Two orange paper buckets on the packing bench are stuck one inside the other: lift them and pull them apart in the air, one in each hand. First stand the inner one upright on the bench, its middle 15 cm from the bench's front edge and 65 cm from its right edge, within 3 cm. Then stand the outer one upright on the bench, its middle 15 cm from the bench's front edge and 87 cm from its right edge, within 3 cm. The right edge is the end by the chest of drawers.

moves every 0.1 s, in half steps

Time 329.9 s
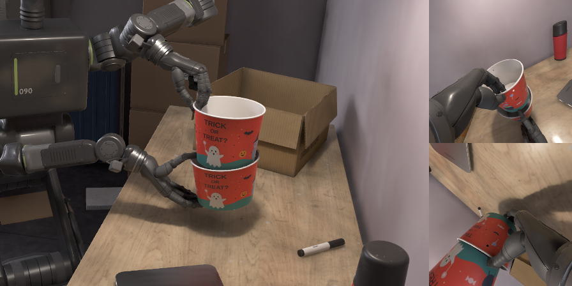C523 R504654565597474502526596488096t515492623i521617616m504612621r487612619l472610598e375653566 L500610570529592474406532509000t514459623i524450624m505450625r490457556l478459551e494567657

Rm500499500 L497478502t505473487m499516490
L496474501499498496500
Rt498510502 L496472501
L496468501498498494500
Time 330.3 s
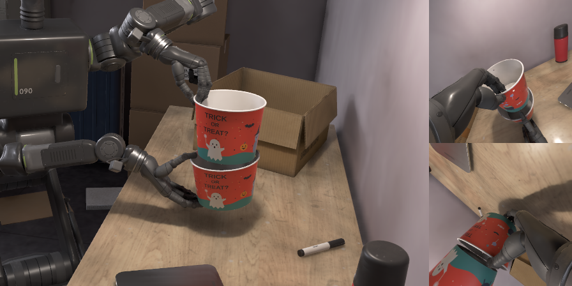C523 R504654565597474502526596488096t515492623i521617616m504612621r487612619l472610598e375653566 L500606570530592474406533508000t514459623i524450624m506450625r490457556l478459551e493565657

L496464501498500494500
L496460501498500494500
L496460501499498496500
L496460501499498496500
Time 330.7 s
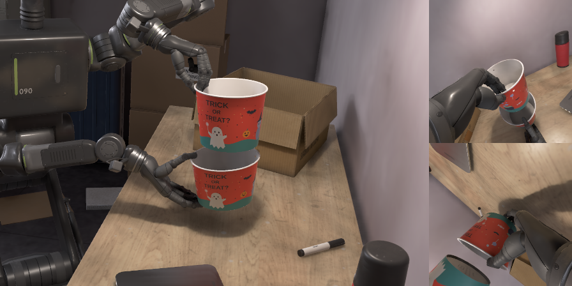C523 R504654565597474502526596488096t515492623i521617616m504612621r487613619l472610598e375653566 L500598570534590473407537507000t514459623i524450624m506450625r490457556l478459551e491563658

L496466501
L497474502t506472487i495517491m498517489
L498484501
hold
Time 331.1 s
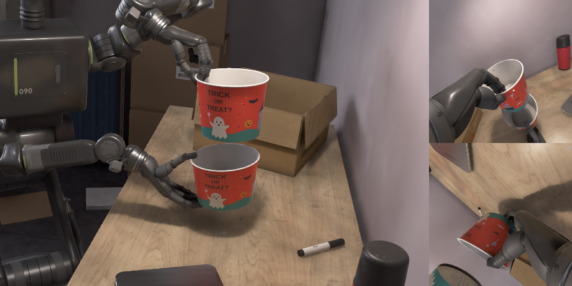C523 R504654565597474502526596488096t515492623i521617616m504612621r487613619l472610598e375653566 L500593570535590474408538507000t515459623i523450624m506450625r490457556l478459551e490561658

Ri499497502
hold
R496496501
R491496497l500499500
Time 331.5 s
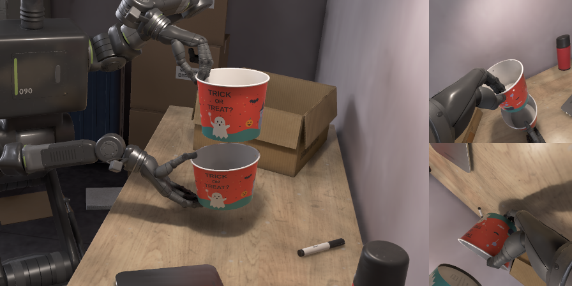C523 R504654565597474502526596488096t515492623i520617616m504612621r487613619l472610598e375653566 L500593570535590473408538507000t515459624i523450624m507450625r490457556l478459551e490561658

R483496489500502500500r501494502
R475494481501504502500t499510502
R465492473499506503500i501497502
R456490462501508504500
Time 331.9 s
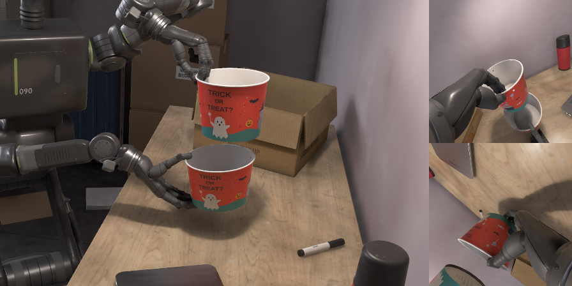C523 R500654561597476499524596488096t515492623i520617617m504612621r487613619l472609598e371653564 L500593570535590473408538507000t515459624i523450624m507450625r490457556l478459551e490561658

R445490453501510504500i501496502
R437488445502512503500t499511502r500493502l500500501 L489498502
R434488443501514504500 L480498506500502500500
R435486445502514506500e451490473 L466498510501504502500
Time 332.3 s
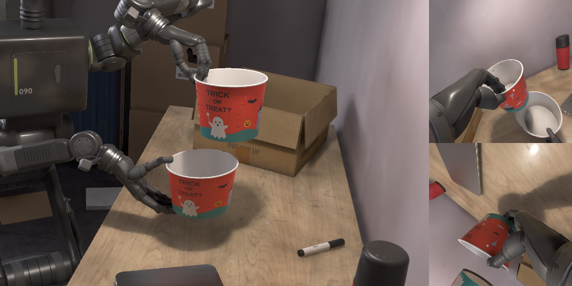C523 R488652550597479491520597487096t515492623i521617617m504612621r487612619l472610599e362654559 L499593570535590473408538508000t515459624i523450624m507450625r490457556l478459551e489561658

R435486445502512506500r501493502 L454500514502504503500
R434486443501512504500 L445502515504504502500e487484499
R434488443501512504500i500496501 L442500514504506502500
R434488443501514504500 L441500515502506503500
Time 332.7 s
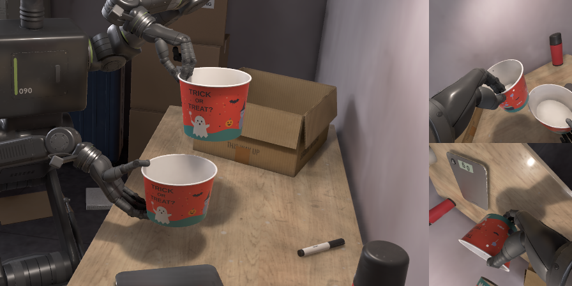C523 R475650538597483482514598486096t515492623i521617617m504612621r487611619l472609599e351651554 L489594573532591474407536511000t515459624i523450624m507450625r490457556l478459551e487558658

R439488447502512506500 L442502517502506503500
R445490453502512503500 L442504517502506503500
R455490460502510503500 L443506516502506503500
R464494471 L448516515502506503500
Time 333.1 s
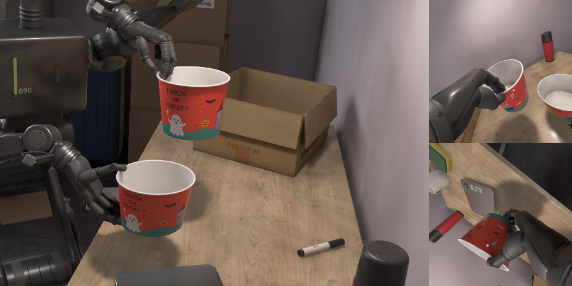C523 R463649528596487474510599487096t515493623i521616617m504612621r487611619l472609599e342650552 L477595576529592474407533516000t515459624i523450624m507450625r490457556l478459551e485556657

R474492479499504503500 L452526515502504503500e487492492
R484494487 L460542512502504503500e481484493
R494496494500502500500 L471556510e486490490
L483570507501502502500e497506481
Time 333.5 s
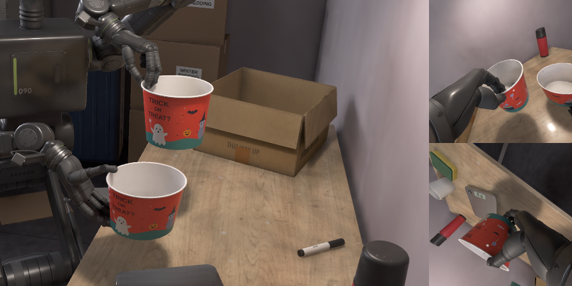C523 R460648524595488472508599486096t515493623i521616617m504612621r487611619l472609599e339648551 L469603578526593474407532519000t515459624i523450624m507450625r490457556l478459551e482554656

L492584503
L498588501
L499588503
L499588503t505472486i496516491m498518488
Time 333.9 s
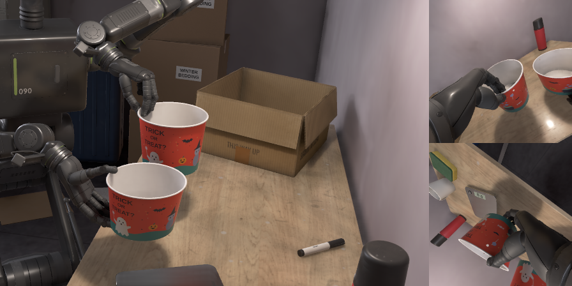C523 R460648524595488472508599487096t515493623i521616617m504612621r487611619l472609599e339649551 L468622578526593474407531519000t515459624i523450624m507450625r490457556l478459551e484559649

L499588503
L497588502
L498584501e501536458
L498576501i497517491m499517489e499534462
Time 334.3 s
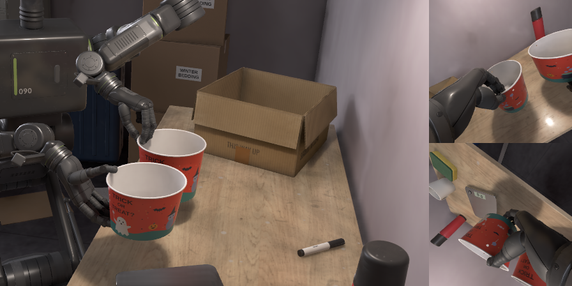C523 R460648524595488472508599487096t515493623i521616617m504612621r487611619l472609599e339649551 L468640578526593474407531519000t514459623i522449624m506450625r490457556l478459551e485567640

L499564503e498530468
L499550503
L499534503
L499526503
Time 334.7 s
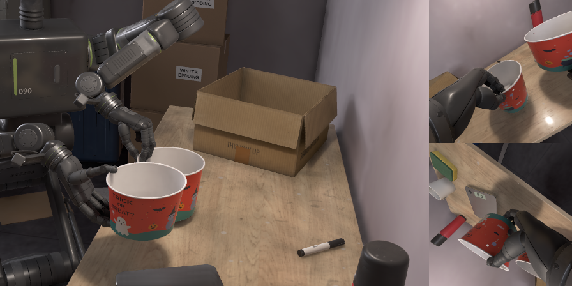C523 R460648524595488472508599487096t515493623i521616617m504612621r487611619l472609599e339649551 L468652579526593474407531519000t514459623i522449624m506450625r490457556l478459551e485573635

L498520501e508524490
L498518501e511530491
L498516501e506522491
L498512501
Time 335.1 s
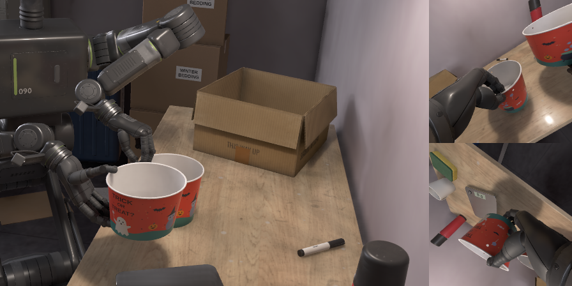C523 R460648524595488472508599487096t515493623i521616617m504612621r487611619l472609599e339649551 L468656578526593474407531519000t514459623i522449624m506450625r490457556l478459551e486577633

hold
hold
hold
hold
hold
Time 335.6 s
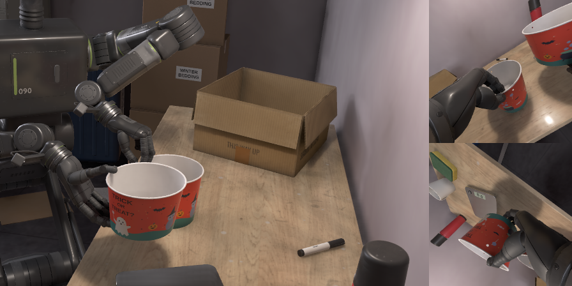C523 R460648524595488472508599487096t515493623i521616617m504612621r487611619l472609599e339649551 L468656578526593474407531519000t514459623i522449624m506450625r490457556l478459551e486578632

Lt505473487
R501498502
Ri499496502
hold
R499496503
Ri500496502
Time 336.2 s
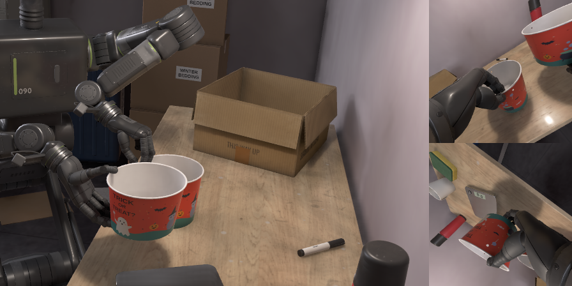C523 R460648524595488472508599487096t515493623i520616617m504612621r487611619l472609599e340649551 L468656578526593474407531519000t514459623i522449624m506450625r490457556l478459551e486578632

hold
Lt502486495i499509497m500509495
Lt500499500i500501500m500501500
Ri501496502 Lt500501500i500499500m500499500
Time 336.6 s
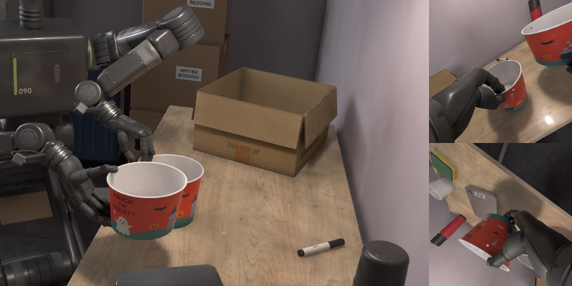C523 R460648524595488472508599487096t515493623i520616617m504612621r487611619l472609599e340649551 L468656578526593474407531519000t514460624i522448625m506449626r490457556l478459551e486578632

Lt500501500i500498500m499498500
Lt500502499i500498499m500498499
Lt500502499i500498499m500498499
L499498503t500509500i500490500m499489500r500502503l500500502
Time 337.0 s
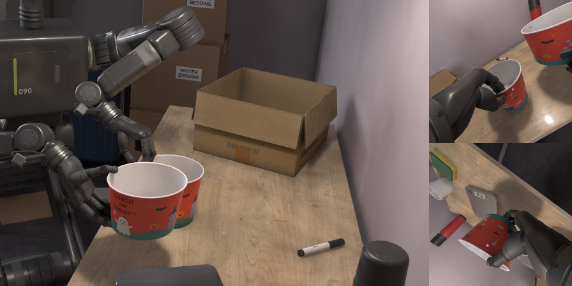C523 R460648524595488472508599487096t515493623i521616617m504612621r487611619l472609599e340649551 L468657578526593474407531519001t514463623i522446624m506447625r490457556l478459551e486578632

Lt500511501i501488501m500487501r500503504l500501503
Lt501508501i501491501r500502506l501502506
Lr500500504
Li501499500r500500503l500500503
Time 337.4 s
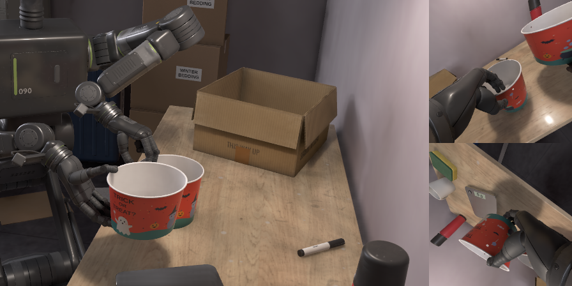C523 R460648524595488472508599487096t515493623i521616617m504612621r487611619l472609599e340649551 L468657579526593474407531519022t515472624i523435625m506434626r490459562l479461557e486578632

Lr500500502l500500502
Lr500500502l500500502
Lr500500502
Lr500500502
Ll501500501
L498490501
L498478501
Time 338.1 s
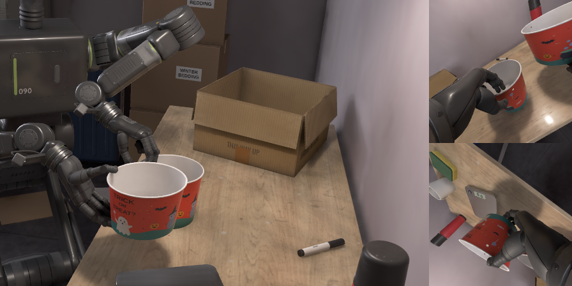C523 R460648524595488472508599487096t515493623i521616617m504612621r487611619l472609599e340649551 L468656578526593474407531519022t515472624i524435625m506434626r490460566l479461559e486578632

L499468503
L499462503
L499454503
L498446501
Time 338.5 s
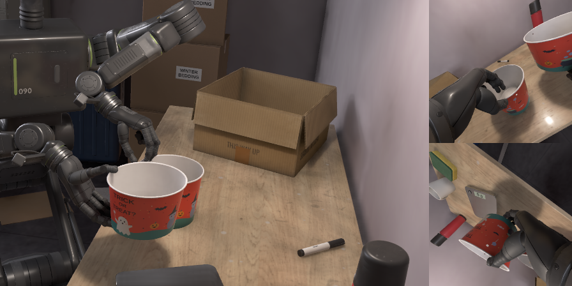C523 R460648524595488472508599487096t515493623i521616617m504612621r487611619l472609599e340649551 L468650579526593474407531519022t515472624i524435625m506434626r490459566l479461560e486574636

L500432500
L499412498
L499408488502508499500
L498414468502520496500
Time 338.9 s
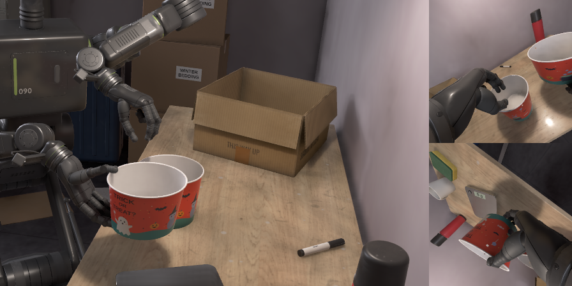C523 R460648524595488472508599487096t515493623i521616617m504612621r487611619l472609599e340649551 L468633577525593474407531521022t515472624i524435625m506434626r490459566l479461560e486566643

L498438451504528495500
L498468439506532494500e496492505
L499490433507536493500
L499500433506538491500
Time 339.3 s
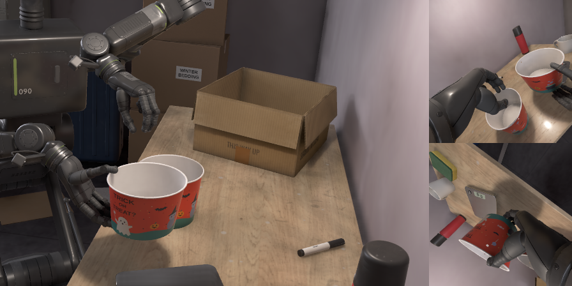C523 R460648524595488472508599487096t515493623i521616617m504612621r487611619l472609599e340649551 L468625565523593473416533542022t515472624i524435625m506434626r490459566l479461560e485564645

L499502436504538492500
L499504436504536492500
L499504436506536494500
L497504435506536494500
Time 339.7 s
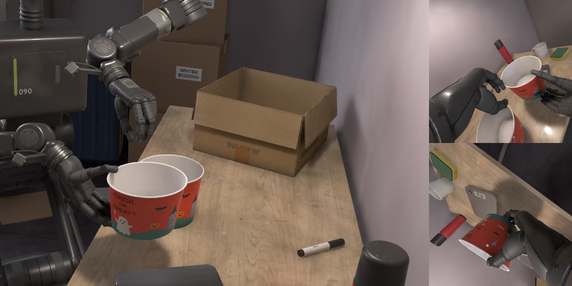C523 R460648524595488472508599487096t515493623i521616617m504612621r487611619l472609599e340649551 L468626553521593472429535561022t515472624i524435625m506434626r490459566l479461560e486567642

L498504439504534495500
L499504448504530495500
L500504460502524496500
L498502472501518497500
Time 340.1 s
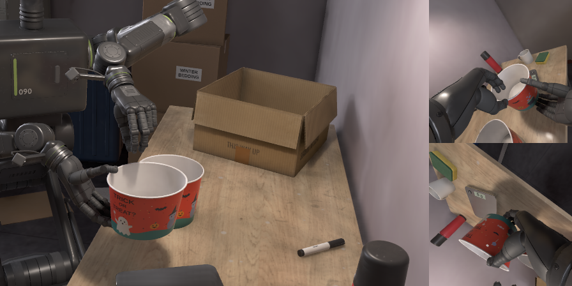C523 R460648524595488472508599487096t515493623i521616617m504612621r487611619l472609599e340649551 L468627540518594471448534578022t515472624i524435625m506434626r490459566l479461560e487570640

L497500485501510497500
L497498495
hold
L499498503498500501500
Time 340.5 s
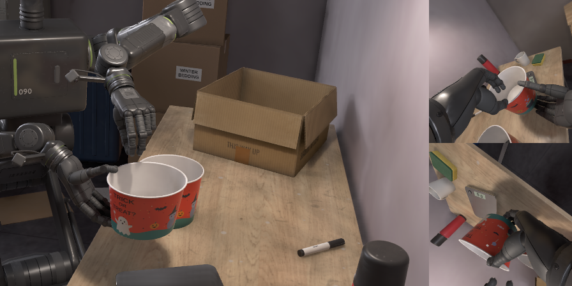C523 R460648524595488472508599487096t515493623i521616617m504612621r487611619l472609599e340649551 L467627538518594470452535580022t515472624i524435625m506434626r490459566l479461560e487571639

L501498502
hold
L498500501t500498500i500502500m500502499
L498512504t500494499m500504499
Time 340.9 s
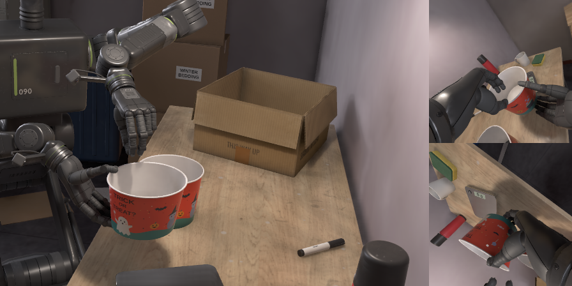C523 R460648524595488472508599487096t515493623i521616617m504612621r487611619l472609599e340649551 L467627538517594470452535580022t515472624i524435625m506434626r490459566l479461560e487571639

L499526506502500499500t500498500i500501500m500502499e500506493
L502536506t500494499i499502500m500503499l500500499e502510492
L501534504t500502500i500500501m500499500l500501500
L501532504
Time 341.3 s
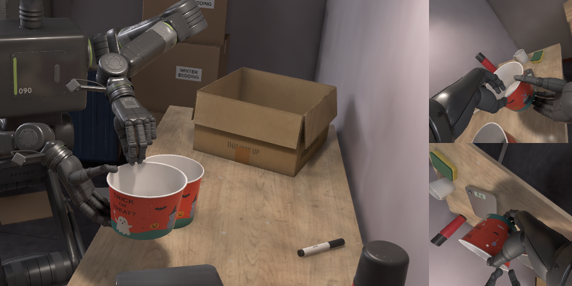C523 R460648524595488472508599487096t515493623i521616617m504612621r487611619l472609599e340649551 L468634539518594471452534581014t515467624i523437625m506438624r490460566l479461559e488573638

L499524503t500503501
L499514503
Li500500499
Rm501499500
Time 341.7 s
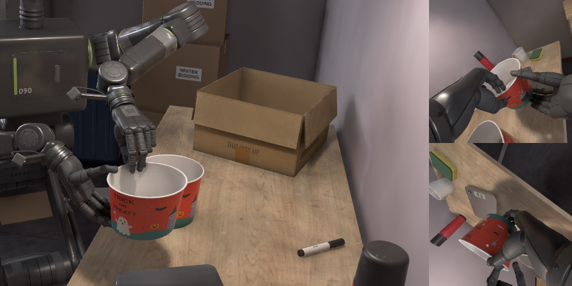C523 R460648524595488472508599487096t515493623i521616617m504612621r487611619l472609599e340649551 L468637539518594471452534581018t515470625i524437625m506436625r490460566l479461560e488575637

Lt500497500i500505500m500502501
L498498501t500494500m500504501
Ri500496502 Li500505500
Lt500495500i500507500m500506500
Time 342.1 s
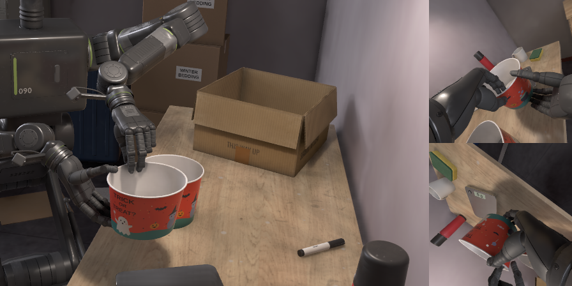C523 R460648524595488472508599487096t515493623i521616617m505612620r487611619l472609599e340649551 L468637539518594471452534581009t515465625i524442626m506440626r490460566l479461560e488575637

Rm500499500 Lt500495500i500506500m500506500
Lt500495500i500506500m500506500
Lt500495499i500505499m500506499
Lt500499499i500503499m500501499
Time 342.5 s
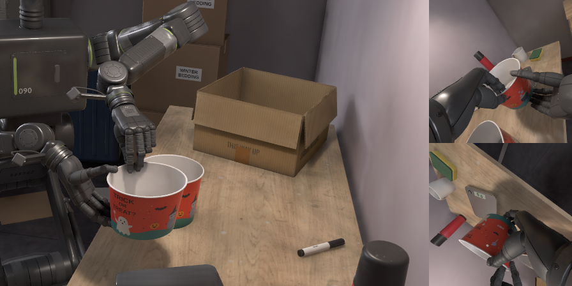C523 R460648524595488472508599487096t515493623i521616617m505611620r487611619l472609599e340649551 L468637539518594471452534581000t515461625i524447626m506447626r490460566l479461560e488575637

Lt501487495i498508497m500506497r500500499l500499499
Lt503474488i496514494m499511493r500500497l501500497
Rt500511502 Lt505466482i495518491m499515491
Lr500500497l501499497
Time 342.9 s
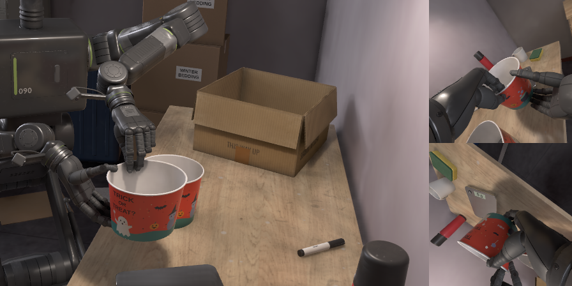C523 R460648524595488472508599487096t515489622i521617617m505612620r487612619l472609599e340649551 L468637539518594471452534581000t515458623i523448625m505448624r490460563l479461557e488575637

Rm499499500 Li495518491r500500497l501499497
Rt499515503m499499500 Lm500515491
Lr500500497l500500498
Ri500493503m500498501 Lt505469483r500499497l500500498
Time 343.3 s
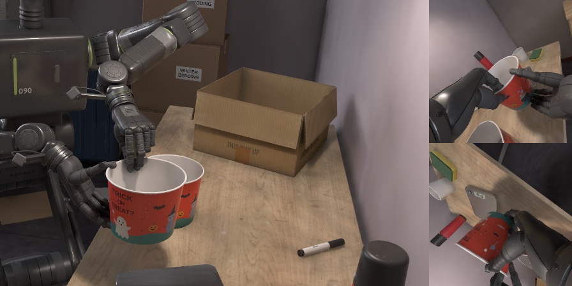C523 R460648524595488472508599486096t516482620i521620616m504614620r487615618l472609599e340649551 L468637539518594471452534581000t515458623i523449625m506448624r490460560l479460554e488575637

Rt498520505i500493503
Lr500499497l500499498
hold
hold
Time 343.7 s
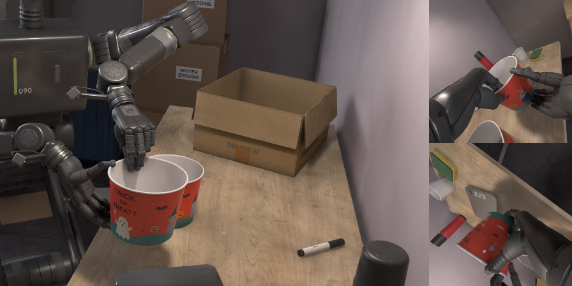C523 R460648524595488472508599486096t515479619i521621615m504615620r487616617l472609599e340649551 L468637539518594471452534580000t515458623i523448625m506448624r490459557l479459552e488575637

Rt499511504i500496502m500499500r500495502 Lr500499499l500499499
Rt500501501i500499501m499500500r499500500
Rt500495498i500502499m500502499r499503499l500501499
Rt500494497i500503498m500503499r500503498l500502498
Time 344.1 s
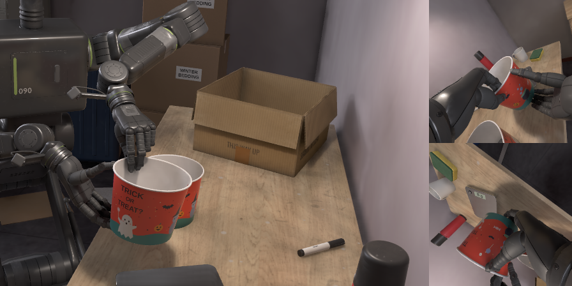C523 R460648524595488472509599486096t515482620i521621615m503615619r487617617l472608599e339649551 L468637539518594471451534580000t515457623i523447626m506449624r490458556l478458551e488575637

Rt498494497i500503497m500503498r500503498l500503498
Rt502494497i500504497m500504498r500503498
Rt502488491i500507493m500509493r500511491l500509493 Lt504470484i496520490r499499499
Rt500485483i500507494m501511492r501516485l498515485
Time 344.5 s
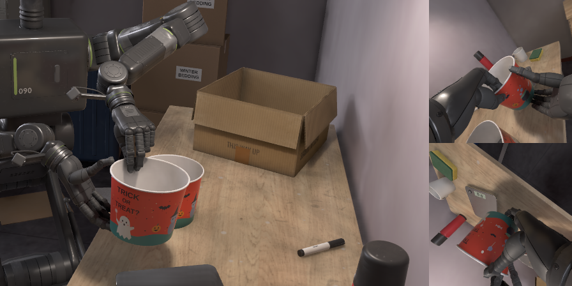C523 R460648524595488472509599486096t517472615i521627610m503622615r487625611l472614595e340649551 L468638539518594471452534580000t515457623i523448626m506449624r490457556l478458551e488575637

Rt498489488m501510492r501512488
Rt498494494i500502498r501504495
Rr500498501
Rm500501499l500501499
hold
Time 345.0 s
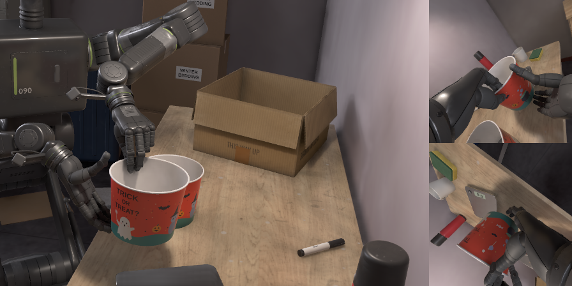C523 R460648524595488472508599487096t515464606i521630607m504630609r488632603l469625583e340649551 L468638539518594471452534581000t515457623i523448626m506449624r490457556l478458551e488575637

Rr500499501
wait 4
R499500503
hold
R499502503
hold
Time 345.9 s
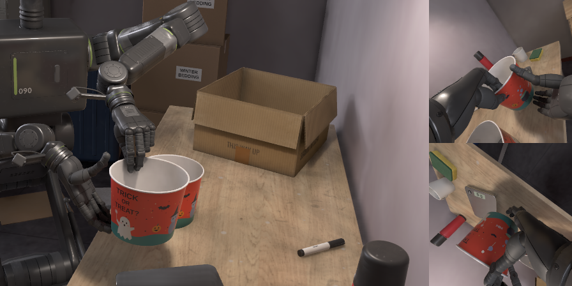C523 R460648524595488472508599487096t515464606i521630607m504631608r488631604l469625583e340649551 L468637539518594471452534581000t515457623i523448626m506449624r490457556l478458551e488575637

R492500503
R482500505
R471500507 Lt503471485
R468500509
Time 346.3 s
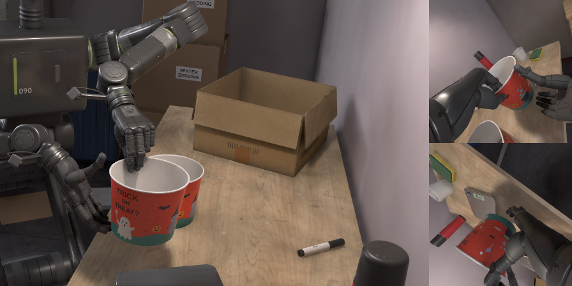C523 R457649525595488472508599487096t515464606i521630607m504631608r488631604l469625583e336650551 L468638539518594471452534581000t515457623i523448626m506449624r490457556l478458551e488575637

R461498509 L498490501
R449496510 L498478501499498498500
R436494511 L496458501499496498500
R426492511e426490501 L493442500499494498500
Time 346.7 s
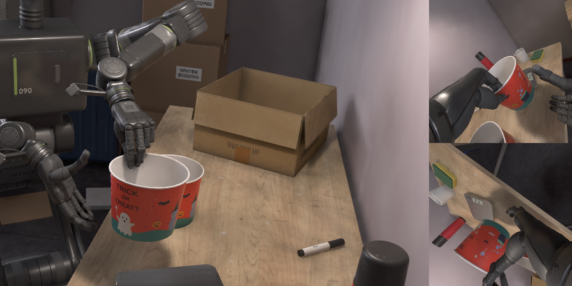C523 R447649527595488472508599487096t515464606i521630607m504631608r488631604l469625583e327650552 L468634539519594471451535580000t515458623i523448625m506449624r490457556l478458551e487573637

R428494511e429486501 L492432498502492499500
R446494509 L493428497502490499500
R470496505 L494424499499490498500
R488496503 L496426505499488498500
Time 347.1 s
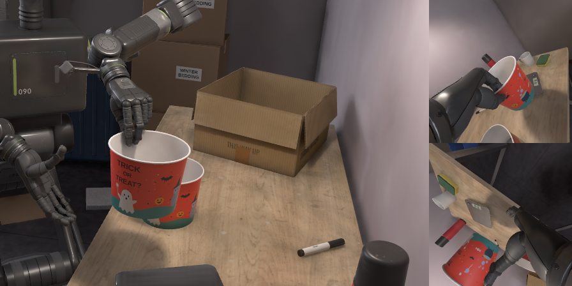C523 R436648528595488472508599487096t515464606i521630607m504631608r488631604l469625583e315648552 L466621538521594472447535577000t515458623i523448625m506449624r490457556l478458551e483567638

L497436517500484500500e476464507
L499450532500478500500
L503466551499472498500
L504486567502468499500
